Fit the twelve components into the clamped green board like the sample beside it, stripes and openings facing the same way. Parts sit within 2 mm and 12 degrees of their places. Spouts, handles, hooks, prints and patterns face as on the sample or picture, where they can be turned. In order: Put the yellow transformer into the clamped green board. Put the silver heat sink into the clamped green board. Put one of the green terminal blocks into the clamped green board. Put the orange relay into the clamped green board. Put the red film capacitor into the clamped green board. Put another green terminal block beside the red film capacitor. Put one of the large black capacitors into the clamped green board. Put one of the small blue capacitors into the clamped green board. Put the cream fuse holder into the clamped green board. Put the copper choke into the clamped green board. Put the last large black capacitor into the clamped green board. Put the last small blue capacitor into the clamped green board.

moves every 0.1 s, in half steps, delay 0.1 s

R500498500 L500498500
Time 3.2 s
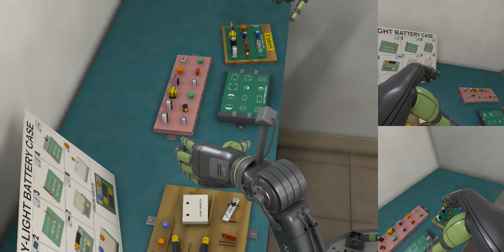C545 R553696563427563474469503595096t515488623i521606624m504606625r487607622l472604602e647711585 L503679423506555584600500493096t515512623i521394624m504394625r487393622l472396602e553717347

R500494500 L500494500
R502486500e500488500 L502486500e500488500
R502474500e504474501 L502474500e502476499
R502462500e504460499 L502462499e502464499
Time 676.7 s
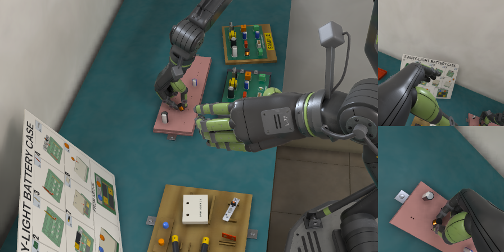C545 R480743520532594493407533517002t514534624i516557625m507545563r490543556l478542551e538664573 L512636404472555579594500534096t515512623i521394624m504394625r487393622l472396602e589673355

hold
hold
hold
hold
hold
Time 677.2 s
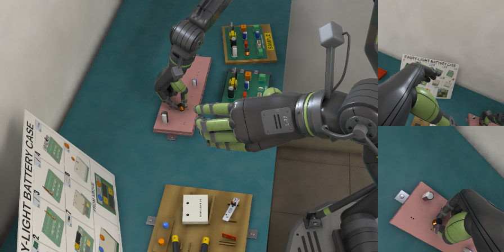C545 R480743520532594493407533517002t514534624i516557625m507545563r490543556l478542551e538664572 L512636404472555579594500534096t515512623i521394624m504394625r487393622l472396602e589673355

hold
hold
hold
hold
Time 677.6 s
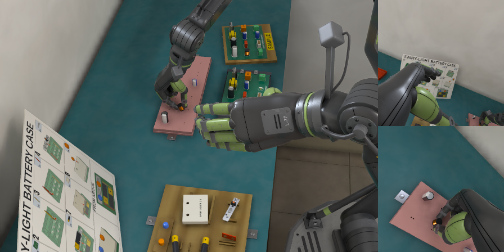C545 R480743520532594493407533517002t514534624i516557625m507545563r490543556l478542551e538664572 L512636404472555579594500534096t515512623i521394624m504394625r487393622l472396602e589673355

hold
hold
hold
hold
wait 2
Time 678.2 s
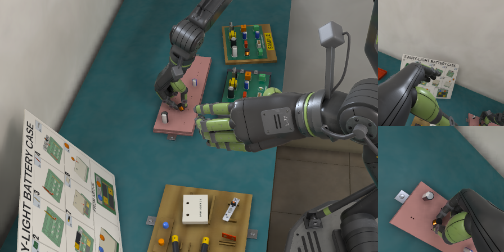C545 R480743520532594493407533517002t514534624i516557625m507545563r490543556l478542551e538664572 L512636404472555579594500534096t515512623i521394624m504394625r487393622l472396602e589673355

hold
hold
hold
hold
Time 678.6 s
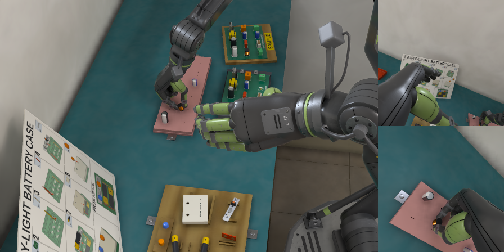C545 R480743520532594493407533517002t514534624i516557625m507545563r490543556l478542551e538664572 L512636404472555579594500534096t515512623i521394624m504394625r487393622l472396602e589673355

R491478502
R489478501500502500500
hold
hold
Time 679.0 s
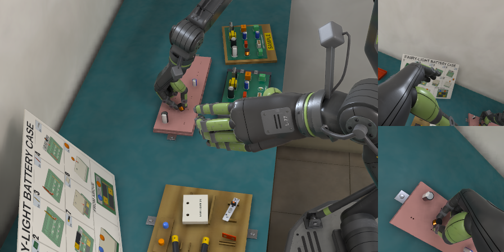C545 R480743520533594493407533518002t514534624i516557625m507545563r490543556l478542551e538665572 L512636404472555579594500534096t515512623i521394624m504394625r487393622l472396602e589673355

hold
hold
hold
hold
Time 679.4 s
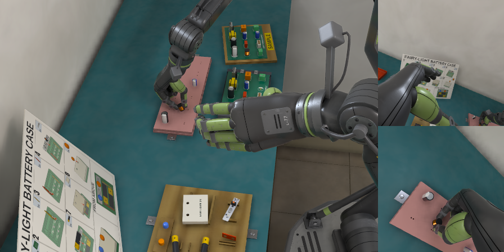C545 R480743520533594493408534518002t514534624i516557625m507545563r490543556l478542551e538665572 L512636404472555579594500534096t515512623i521394624m504394625r487393622l472396602e589673355

hold
hold
hold
hold
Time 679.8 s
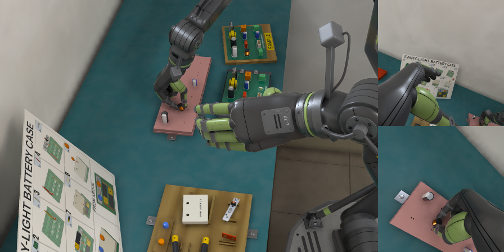C545 R480743520533594493408534518002t514534624i516557625m507545563r490543556l478542551e538665572 L512636404472555579594500534096t515512623i521394624m504394625r487393622l472396602e589673355

hold
hold
hold
hold
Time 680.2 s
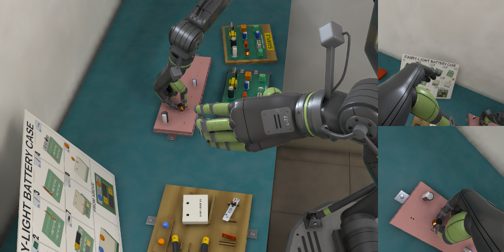C545 R480743520533594493408534518002t514534624i516557625m507545563r490543556l478542551e538665572 L512636404472555579594500534096t515512623i521394624m504394625r487393622l472396602e589673355

hold
hold
hold
hold
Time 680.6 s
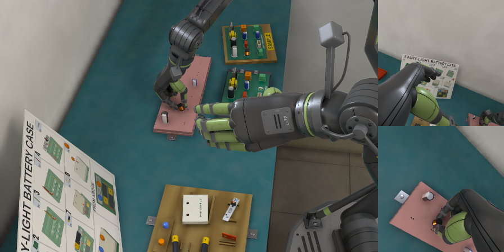C545 R480743520533594493408534518002t514534624i516557625m507545563r490543556l478542551e538665572 L512636404472555579594500534096t515512623i521394624m504394625r487393622l472396602e589673355

hold
hold
hold
hold
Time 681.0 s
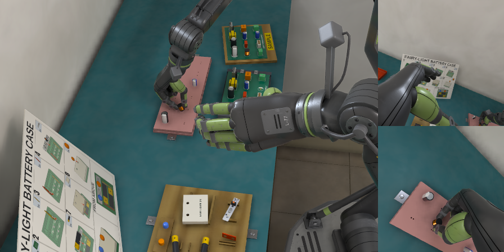C545 R480743520533594493408534518002t514534624i516557625m507545563r490543556l478542551e538665572 L512636404472555579594500534096t515512623i521394624m504394625r487393622l472396602e589673355

hold
hold
hold
hold
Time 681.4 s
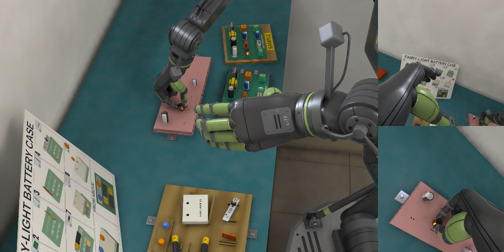C545 R480743520533594493408534518002t514534624i516557625m507545563r490543556l478542551e538665572 L512636404472555579594500534096t515512623i521394624m504394625r487393622l472396602e589673355

hold
hold
hold
hold
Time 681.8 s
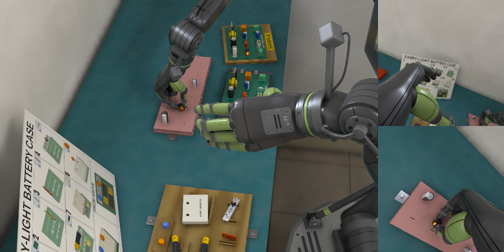C545 R480743520533594493408534518002t514534624i516557625m507545563r490543556l478542551e538665572 L512636404472555579594500534096t515512623i521394624m504394625r487393622l472396602e589673355

hold
hold
R491478502499500504500
hold
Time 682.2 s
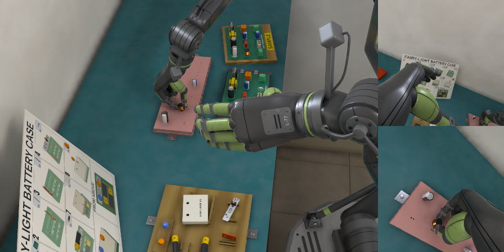C545 R480743520533594493408534518002t514534624i516557625m507545563r490543556l478542551e538665572 L512636404472555579594500534096t515512623i521394624m504394625r487393622l472396602e589673355

hold
hold
hold
hold
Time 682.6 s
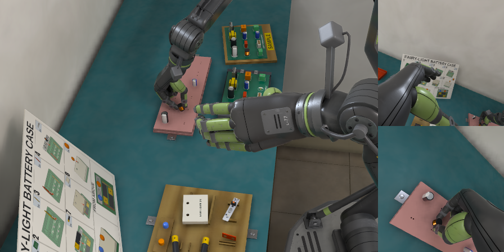C545 R480743520533594493407533518002t514534624i516557625m507545563r490543556l478542551e538665572 L512636404472555579594500534096t515512623i521394624m504394625r487393622l472396602e589673355

hold
hold
hold
hold
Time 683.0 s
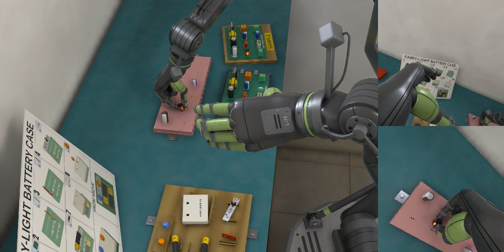C545 R480743520533594493407533518002t514534624i516557625m507545563r490543556l478542551e538665572 L512636404472555579594500534096t515512623i521394624m504394625r487393622l472396602e589673355

hold
hold
hold
hold
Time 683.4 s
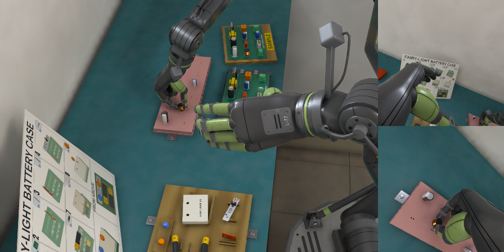C545 R480743520533594493407533518002t514534624i516557625m507545563r490543556l478542551e538665572 L512636404472555579594500534096t515512623i521394624m504394625r487393622l472396602e589673355

hold
hold
hold
hold
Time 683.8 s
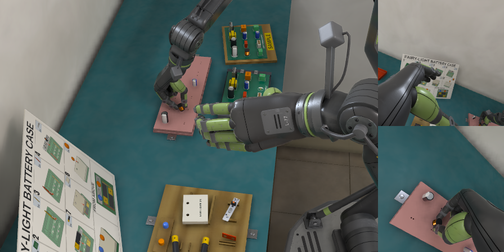C545 R480743520533594493407533518002t514534624i516557625m507545563r490543556l478542551e538665572 L512636404472555579594500534096t515512623i521394624m504394625r487393622l472396602e589673355

hold
hold
hold
hold
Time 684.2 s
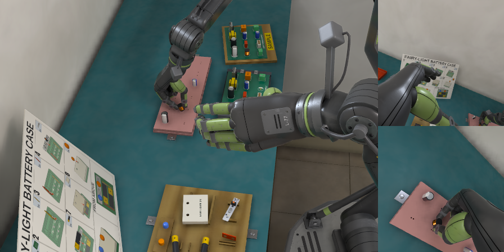C545 R480743520533594493407533518002t514534624i516557625m507545563r490543556l478542551e538665572 L512636404472555579594500534096t515512623i521394624m504394625r487393622l472396602e589673355

hold
hold
hold
hold
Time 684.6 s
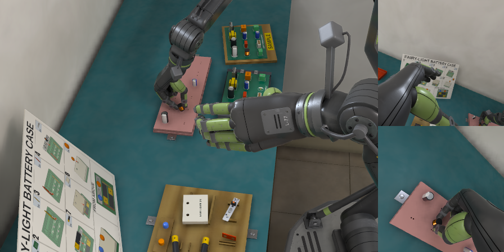C545 R480743520533594493407533518002t514534624i516557625m507545563r490543556l478542551e538665572 L512636404472555579594500534096t515512623i521394624m504394625r487393622l472396602e589673355

hold
hold
hold
hold
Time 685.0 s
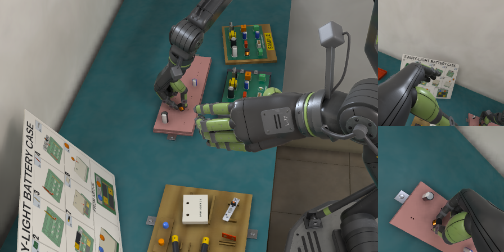C545 R480743520533594493407533518002t514534624i516557625m507545563r490543556l478542551e538665572 L512636404472555579594500534096t515512623i521394624m504394625r487393622l472396602e589673355

hold
R494476500501500511500
R496474501502500517500
R498472500501500521500
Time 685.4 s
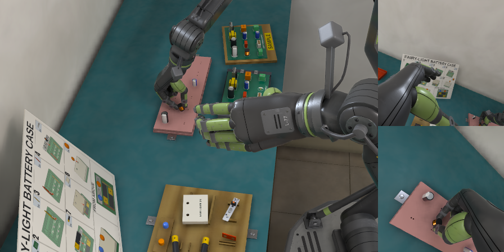C545 R480743520531595494407531518002t514534624i516557625m507545563r490543556l478542551e538664572 L512636404472555579594500534096t515512623i521394624m504394625r487393622l472396602e589673355

R498472500501500519500e505482512
R496472499501500515500e500482502
hold
hold
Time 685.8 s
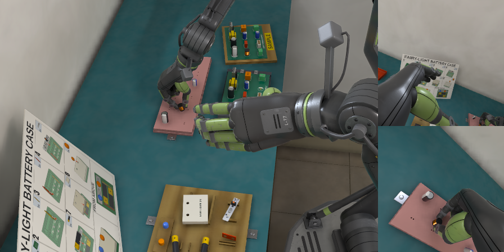C545 R480743520521598496404521518002t514535624i516558625m507545563r490543556l478542551e539663575 L512636404472555579594500534096t515512623i521394624m504394625r487393622l472396602e588673355

R494474500
hold
hold
R496474499501502511500
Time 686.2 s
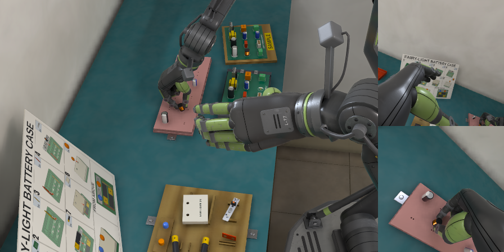C545 R480743520520598496404521518002t514535624i516558625m507545563r490543556l478542551e539662575 L512636404472555579594500534096t515512623i521394624m504394625r487393622l472396602e588673355

R499472498502500517500
R500472498501500519500
R502472499501500519500
R500472498501500515500
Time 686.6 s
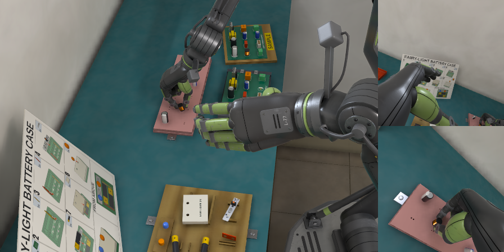C545 R480743520512599497402513518001t514535623i516558625m507545563r490543556l478542551e540662576 L512636404472555579594500534096t515512623i521394624m504394625r487393622l472396602e588673355

hold
hold
hold
hold
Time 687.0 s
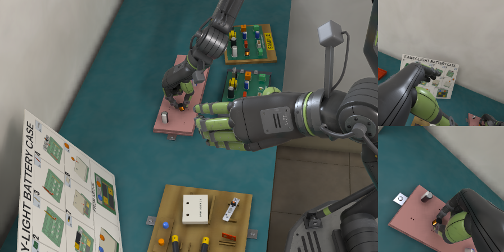C545 R481742520507600497402508518001t514536623i516559625m507545563r490543556l478542551e541663577 L512636404472555579594500534096t515512623i521394624m504394625r487393622l472396602e588673355

R500474498502500509500
R505476497504500517500
R507476498503500519500
R507476496501500519500
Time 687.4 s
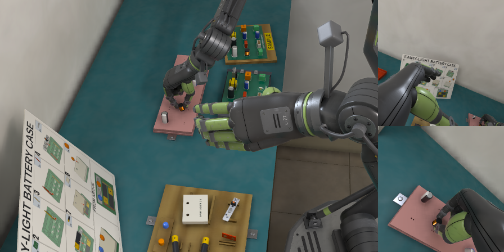C545 R481742520502600499402502518001t514536623i516559626m507545563r490543556l478542551e541663577 L512636404472555579594500534096t515512623i521394624m504394625r487393622l472396602e588673355

R507476496501500513500
R505476497
hold
hold
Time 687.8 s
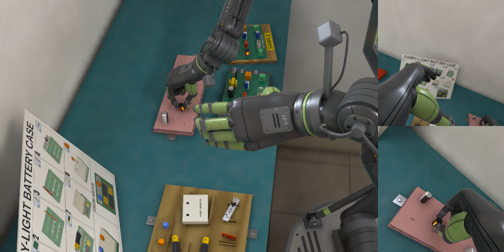C545 R481742520495600500402495519001t513536623i516559626m507545563r490543556l478542551e541664578 L512636405472555579594500534096t515512623i521394624m504394625r487393622l472396602e588673355

hold
R502480499
R500482498
R500484498
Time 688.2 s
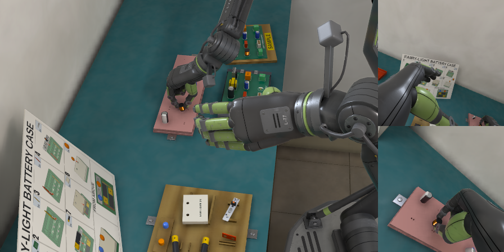C545 R481742520495600500402495519001t513536623i516559626m507545563r490543556l478542551e541664578 L512636405472555579594500534096t515512623i521394624m504394625r487393622l472396602e588673355

R500486498
hold
hold
R500488500
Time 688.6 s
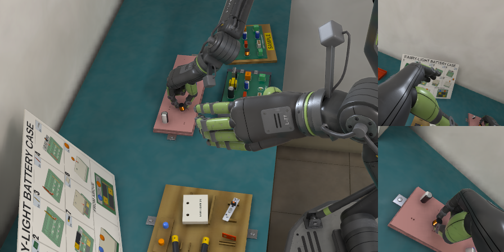C545 R481743520494600500402494519001t513536623i516559626m507545563r490543556l478542551e541665578 L512636404472555579594500534096t515512623i521394624m504394625r487393622l472396602e588673355

R500490500
R500492500
hold
hold
R502494500t503519492i504480491
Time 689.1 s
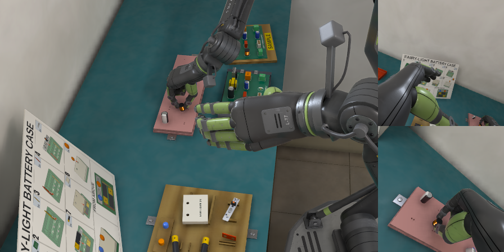C545 R481743520494600500402494519001t513536623i516558625m507545563r490543556l478542551e541665578 L512636404472555579594500534096t515512623i521394624m504394625r487393622l472396602e588673355

R502496500t500501500i500501500
R502498500t500498500i499502500
R502498500500500498500t500497500i498505500e497494495
R503504503500500492500t501493500i498510500m500500502r500499502l500499501e496494493
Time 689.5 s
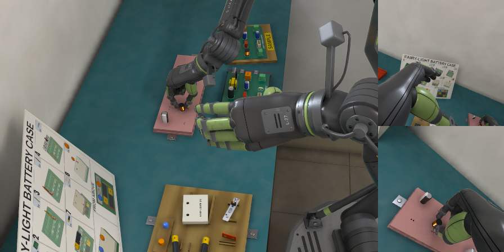C545 R481742519493600499402493519005t512532624i516559626m507545563r490543556l478542551e541665578 L512636404472555579594500534096t515512623i521394624m504394625r487393622l472396602e588673355

R503506505499500487500t502492500i499508500m500501504r500499504l501497503e496496493
R503506505497500479500t502494500m499499505l500499504
R500504506497500472500t502498500i500501500m499498508r500499506l501499503
R499502506495500470500t501501500l501499506
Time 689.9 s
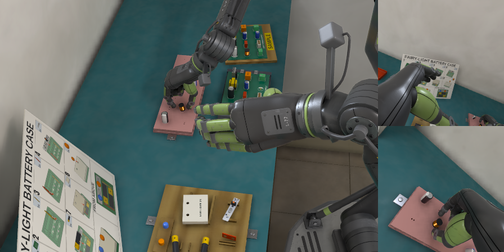C545 R481743520502600499402503519017t514525624i515568626m507545566r490542559l478540553e540663577 L512636404472555579594500534096t515512623i521394624m504394625r487393622l472396602e588673355

R497502503495500470500m500500505r500499505
R498500501496500476500m500500502r500499503
R500500502496500484500m500500502r500500502
R503502503498500491500r500500501
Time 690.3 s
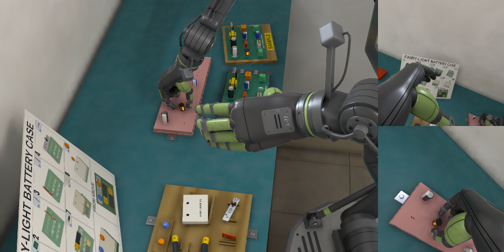C545 R480743520523597495404523518015t515525624i515568625m506543573r490540565l479539559e539663574 L512636404472555579594500534096t515512623i521394624m504394625r487393622l472396602e588673355

R503502503
hold
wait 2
R505506503t500504500i500495500
R505510503498500500500
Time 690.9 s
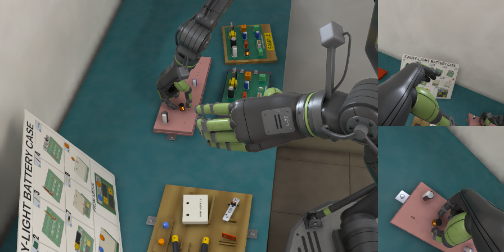C545 R480743520526596494405527518015t515526624i515568625m506543574r490540566l479539559e539663574 L512636404472555579594500534096t515512623i521394624m504394625r487393622l472396602e588673355

Rt500504500i500495500
R507508504t500503500i500496500
Rt500503500i500496500
Rt500503500
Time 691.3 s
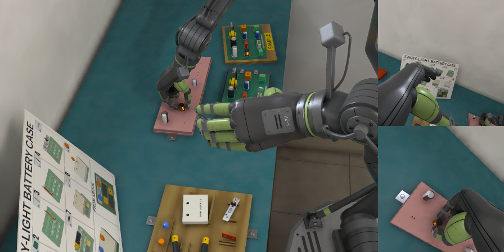C545 R480743520526596493405527517008t515530624i516562625m506543574r490540566l479539559e539663574 L512636404472555579594500534096t515512623i521394624m504394625r487393622l472396602e588673355

Rt500504500i500502500
Rt500507498i501494498
Rt502522492i504479491m500500497r500500497l500501498
Rt504534483i507467482l501500497
